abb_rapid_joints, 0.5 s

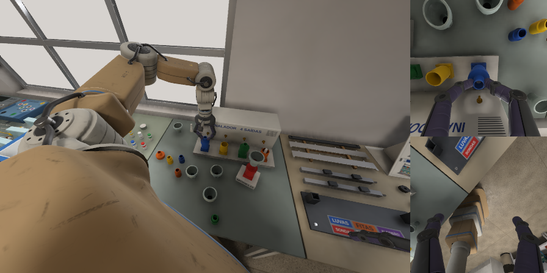R joints 137 18 -137 115 -44 34 -73, 337 -196 236, -10 2 -100, -27 -96 0, 126, tips 0 -74 146, 0 74 147. L joints 101 53 -115 91 -73 6 74, 395 415 110, 0 0 -100, -59 81 0, 16, tips 0 17 145, 0 -15 146. Torso joints 555. Base. Head 48 45. Camera 73 61 606, 47 52 -72, 74 -67 0
T_ROB_R: MoveAbsJ [137.4,17.5,-136.6,115.5,-44.0,33.9,-72.9], vmax, fine, tool0;
T_ROB_R: g_MoveTo 126.1;
T_ROB_R: Set_thumb [0.0,-74.5,146.1];
T_ROB_R: Set_index [0.0,73.7,146.7];
T_ROB_L: MoveAbsJ [101.0,53.2,-115.0,91.4,-73.0,5.8,73.7], vmax, fine, tool0;
T_ROB_L: g_MoveTo 15.7;
T_ROB_L: Set_thumb [0.0,16.9,145.0];
T_ROB_L: Set_index [0.0,-15.5,145.9];
Set_torso [555.2];
Set_base [0.0,0.0,0.0];
Set_head [47.6,45.5];

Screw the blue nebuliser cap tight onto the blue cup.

T_ROB_R: MoveAbsJ [137.3,17.5,-136.6,115.4,-44.0,33.9,-73.0], vmax, fine, tool0;
T_ROB_R: Set_thumb [0.0,-74.4,146.1];
T_ROB_R: Set_index [0.0,73.6,146.8];
T_ROB_L: MoveAbsJ [101.0,52.8,-116.3,91.1,-71.7,5.9,59.8], vmax, fine, tool0;
T_ROB_L: g_MoveTo 0.0;
T_ROB_L: Set_thumb [0.0,-13.7,127.2];
T_ROB_L: Set_index [0.0,27.5,116.4];
